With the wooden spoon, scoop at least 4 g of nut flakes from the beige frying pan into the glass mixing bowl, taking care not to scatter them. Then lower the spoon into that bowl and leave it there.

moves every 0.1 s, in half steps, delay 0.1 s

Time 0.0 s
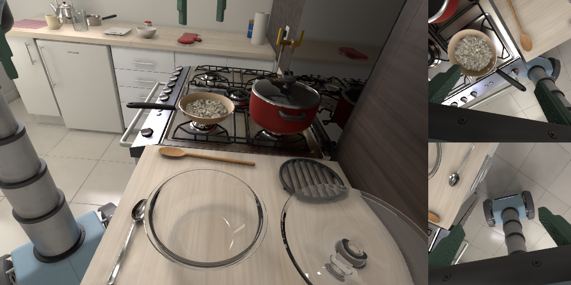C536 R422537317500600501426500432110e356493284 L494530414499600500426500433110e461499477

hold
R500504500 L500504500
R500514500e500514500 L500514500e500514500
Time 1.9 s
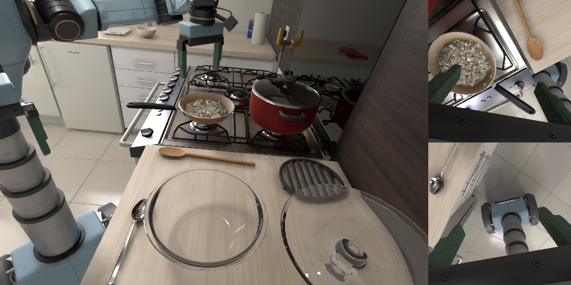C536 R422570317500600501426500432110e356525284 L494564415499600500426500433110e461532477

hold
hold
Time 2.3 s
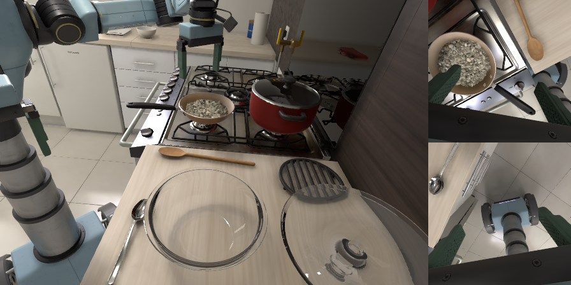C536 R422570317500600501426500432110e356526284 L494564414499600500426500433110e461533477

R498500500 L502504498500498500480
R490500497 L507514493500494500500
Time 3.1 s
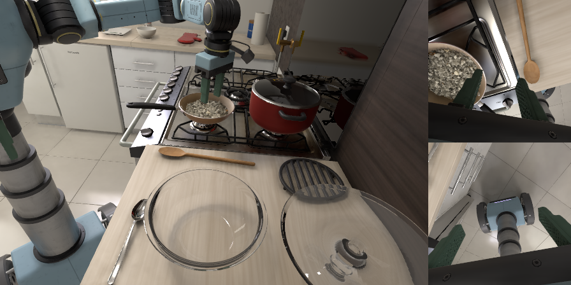C536 R409570313500600500426500432110e346527278 L503580405494600503443499418043e466528468

R449500485 L549570452503468506500
R465502489 L549564450503468506500
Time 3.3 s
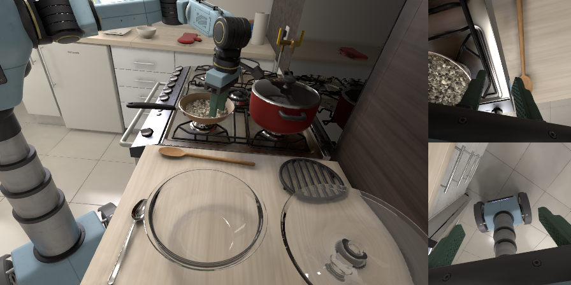C536 R403570312500600501426501432110e340527275 L507586401491600503451498413040e470527461

R479502493 L549560450501468504500
R490500499 L549558452501468504500
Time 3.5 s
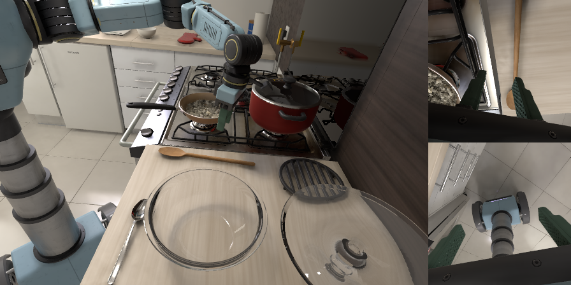C536 R399571310500600501426501432110e336527273 L514595394487599504465499406040e473527452

L544558455501470506500
L535564464501476504500
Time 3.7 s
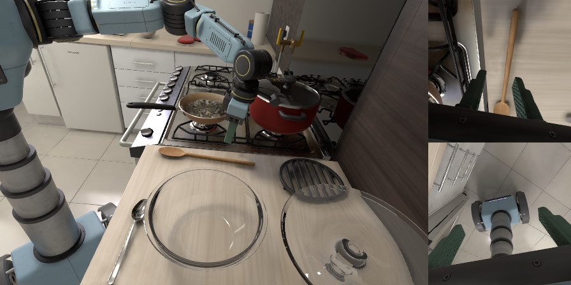C536 R398571310500600501426500432110e334528273 L518600391486599503473499404040e476529442

L525564475502484502500
R500500500 L516550486500490500500
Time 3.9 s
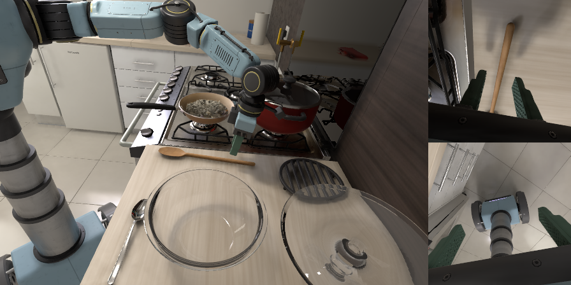C536 R398571310500600501426500432110e335527273 L522609386483599502484500401040e477533433

L507532493500494500500
L503514496
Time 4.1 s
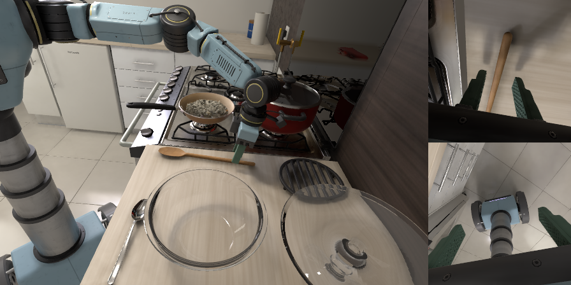C536 R398571310500600501426500432110e335527273 L524614385483598502487500401040e477537428

hold
hold
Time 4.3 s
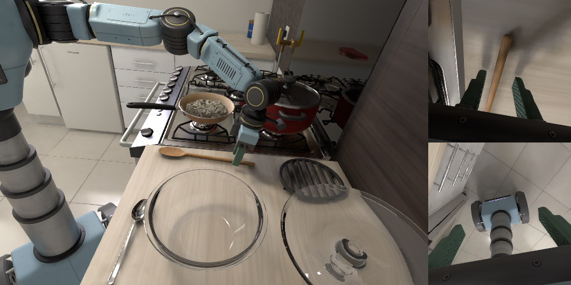C536 R398571310500600501426500432110e335527273 L524615384483598502488500401040e477538427

hold
L500502500500500500494
L502506502
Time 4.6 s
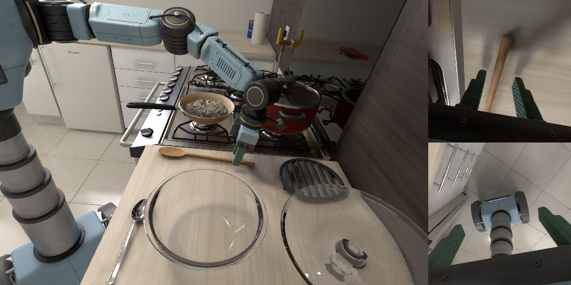C536 R398571310500600501426500432110e335527273 L524615384483598502488500401040e477538427

L502510502
L500510502e501496496
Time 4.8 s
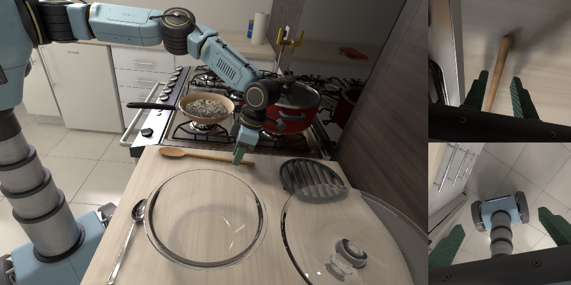C536 R398571310500600501426500432110e335528273 L524616385483598502488500401034e477539427

L500510502e498500498
L500510500e501504496
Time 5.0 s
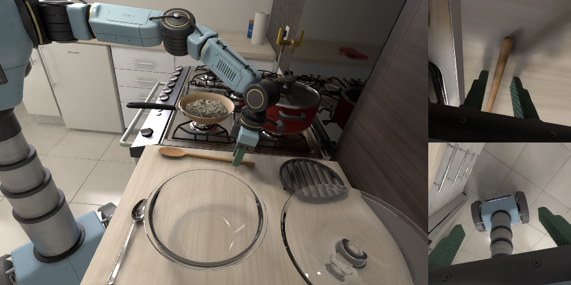C536 R398570310500600501426500432110e335527273 L524617385483598502488500401034e477539426

L500512502500498500500
L500510500
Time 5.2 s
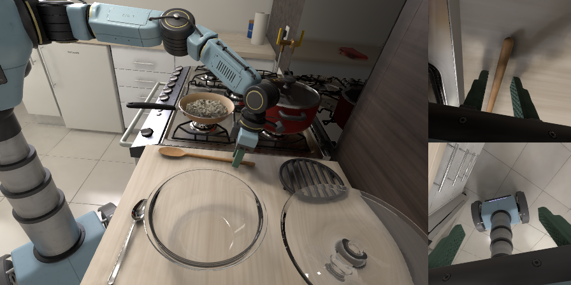C536 R398571310500600501426500432110e335527273 L524618385483598502488500401034e477539426

L500510502
L500510500
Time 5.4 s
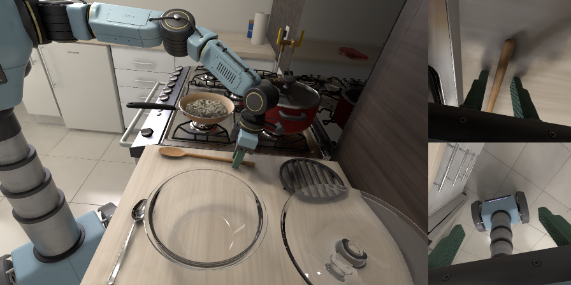C536 R398571310500600501426500432110e335527273 L524619385483598502489500401034e477540426

L500500500
hold
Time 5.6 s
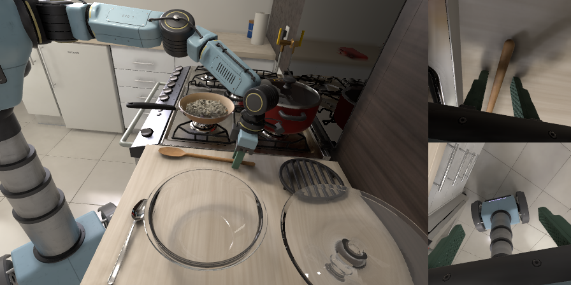C536 R398570310500600501426500432110e335527273 L524619385483599502489500401034e477540426

hold
hold
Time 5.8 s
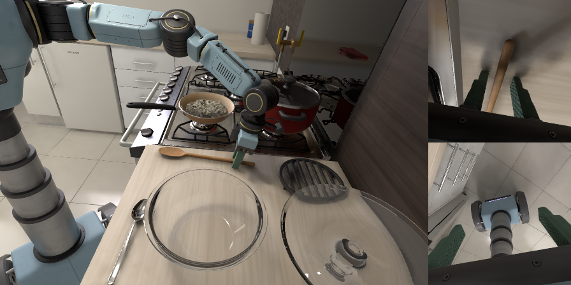C536 R398571310500600501426500432110e335527273 L524619385483598502489500401034e477540426

hold
hold
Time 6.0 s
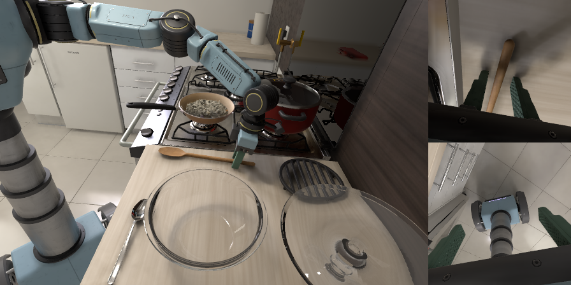C536 R398571310500600501426500432110e335527273 L524619385483598502489500401034e477540426

L500500500500500500466
hold
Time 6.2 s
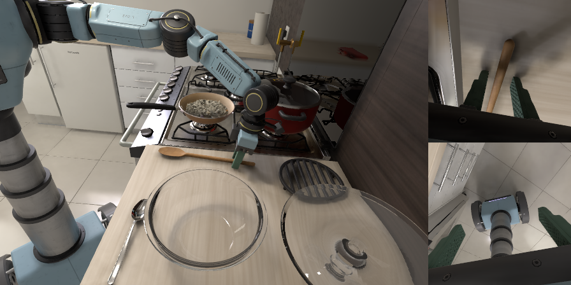C536 R398571310500600501426500432110e335527273 L524619385483598502489500401033e477540426

hold
hold
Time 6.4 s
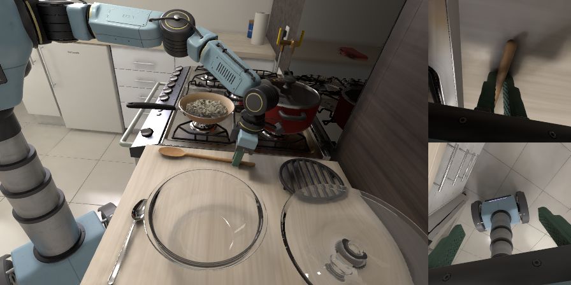C536 R398571310500600501426500432110e335527273 L524619385483598502489500401011e477540426

hold
hold
L500486500
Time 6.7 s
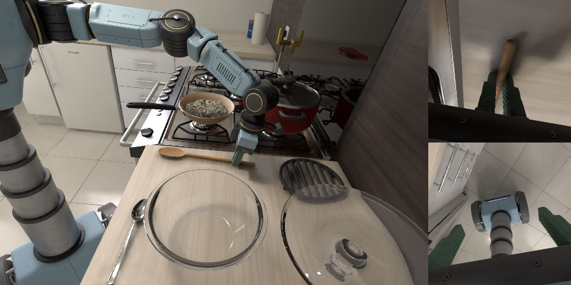C536 R398571310500600501426500432110e335527273 L524619385483598502489500401011e477540426

L500466500
L504440499500504498500
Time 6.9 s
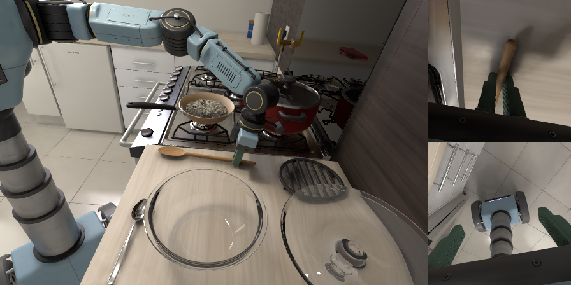C536 R398571310500600501426500432110e335527273 L524617385483599502489500401011e477539426

L507416493501508496500
L509402491501512494500
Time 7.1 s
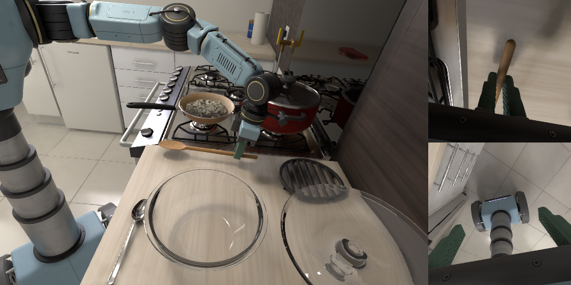C536 R398571310500600501426500432110e335527273 L524612385484599502487500401011e477536428

L512398487501516492500e494448499
L514404484501522490500
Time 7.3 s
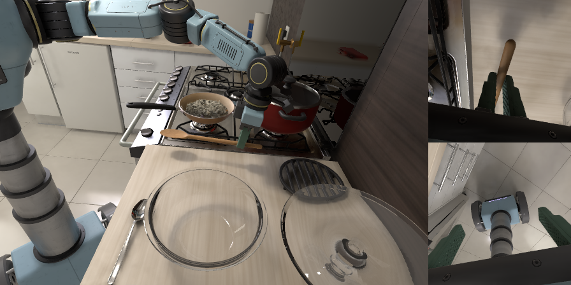C536 R398571310500600501426500432110e335527273 L526599383487599503481500402011e477531429

L515416478502526486500
L515436478500530484500
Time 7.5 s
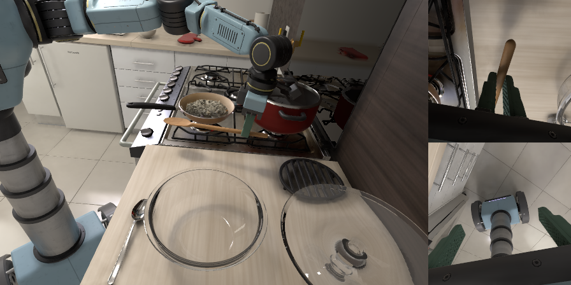C536 R398571310500600501426500432110e335527273 L528588381492600504473502404011e476526428

L511450479500532484500
L506462483500530484500
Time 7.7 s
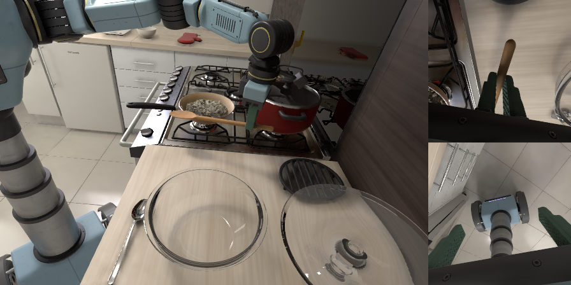C536 R398571310500600501426500432110e335527273 L529582379499600505461504408011e476522427

L502466482500530484500
L498470486500530484500
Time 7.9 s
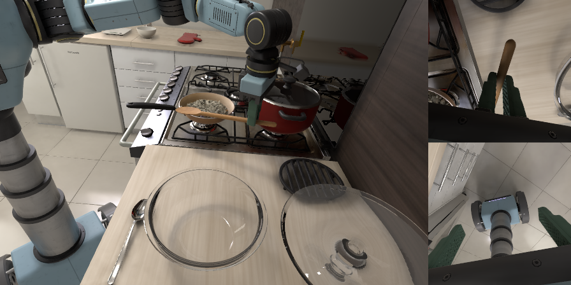C536 R398571310500600501426500432110e335527273 L530578377506600505451507413011e475520428

L493470489500530484500e495478522
L491472493500530484500e492476527
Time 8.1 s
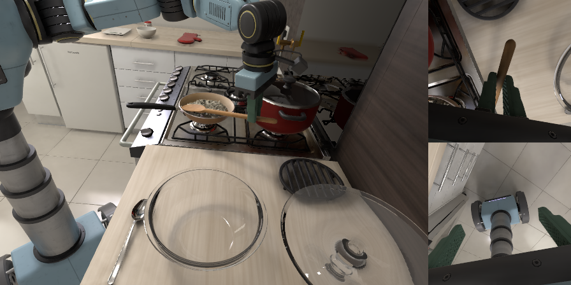C536 R398571310500600501426500432110e335527273 L529574375512599504442510419011e475518430

L487474494500530484500e494484531
L484476496502530484500
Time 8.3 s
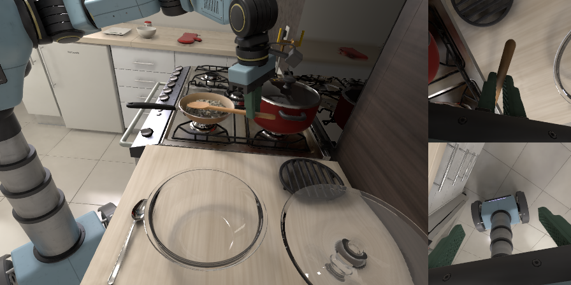C536 R398571310500600501426500432110e335527273 L528571375519598502433515427011e474516433

L482476500502530484500
L477478503500532484500
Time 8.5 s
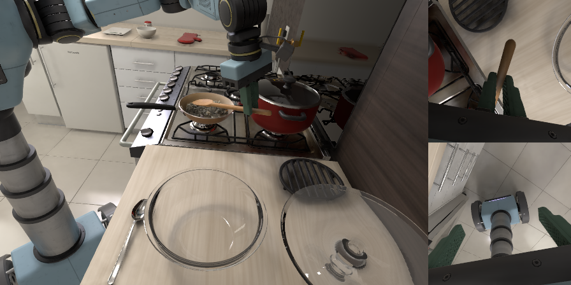C536 R398571310500600501426500432110e335527273 L526569374526597500426519435011e473515437

L475482509500532484500
L474488513500530484500
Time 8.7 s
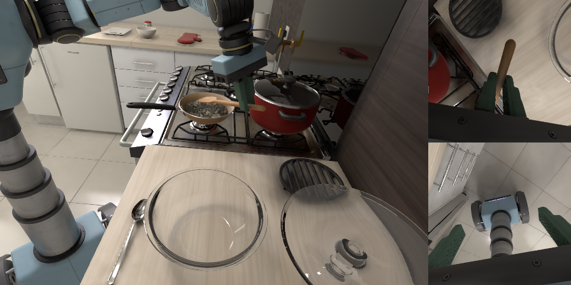C536 R398571310500600501426500432110e335527273 L524566375532595496420524445011e473514442

L472494516502530486500
L471502520502530486500e490530557
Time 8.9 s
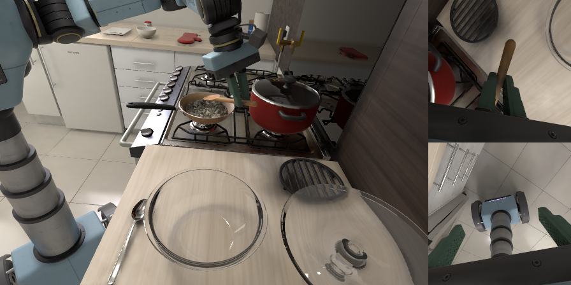C536 R398571310500600501426500432110e335527273 L521565376537593492416530455011e472515448

L471508524500530484500
L468520528500530484500
